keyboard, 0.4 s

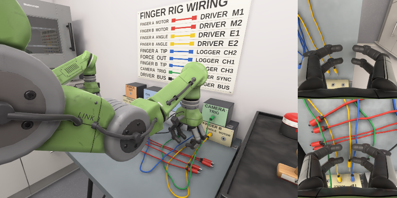R 142 335 475, 0 100 0, -70 0 71, 20, tips 18 -18 130, 18 18 131, -18 18 130, -18 -18 131. L -299 309 750, 0 100 0, -76 0 65, 21, tips 18 18 131, 18 -19 130, -18 -18 131, -18 18 131. Base. Camera 370, 0 32 95, 100 -1 0

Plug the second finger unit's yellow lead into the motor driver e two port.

R> d19 f4 w12 q1 x1
